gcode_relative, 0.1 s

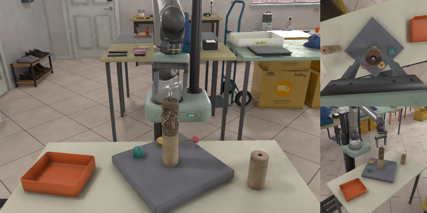R 482 1 314, 17 -4 -98, -20 -98 0, 81. Base. Camera 1335 -32 641, -91 0 -41, 1 100 -2

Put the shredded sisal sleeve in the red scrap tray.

G91 G1 X0.9 Y0.4 Z-5.0 A0.0 B0.0 C0.0 S75.2
